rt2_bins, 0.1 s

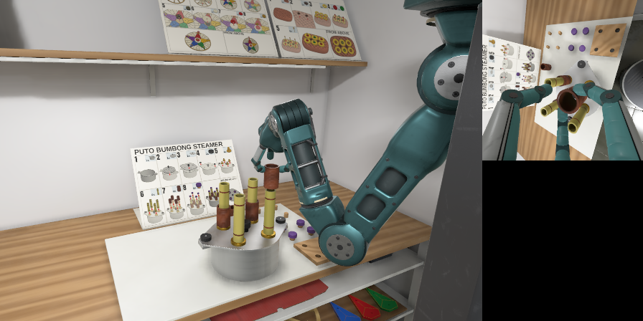R 411 231 320, 55 2 -83, -83 -3 -55, 40, tips 0 -28 152, 25 14 152, -25 14 152. Base. Camera -419 351 573, 96 -4 -28, -4 -100 2

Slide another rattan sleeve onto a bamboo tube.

0 128 128 125 128 128 128 210 128 128 128 128 128 128 128 128 128 128 128 128
